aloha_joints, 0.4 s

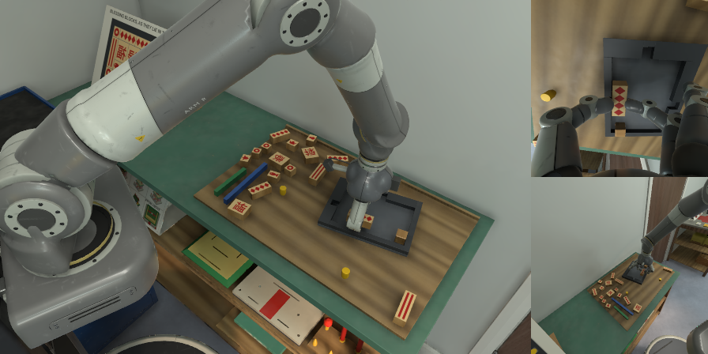R joints 17 51 18 97 -32 38 -31, 641 -24 63, 4 3 -100, 82 57 5, 16, tips 0 -21 158, 30 108 169, 0 18 160, -30 108 169. Torso joints 838. Camera 123 -485 805, 36 64 -68, 87 -49 0
[0.293, 0.893, 0.313, 1.691, -0.567, 0.671, -0.544, 0.11, 0.000, -0.021, 0.158, 0.030, 0.108, 0.169, 0.000, 0.018, 0.160, -0.030, 0.108, 0.169, 0.838]

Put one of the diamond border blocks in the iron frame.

[0.281, 0.919, 0.303, 1.690, -0.567, 0.642, -0.526, 0.01, 0.000, -0.019, 0.157, 0.030, 0.108, 0.169, 0.000, 0.015, 0.158, -0.030, 0.108, 0.169, 0.838]
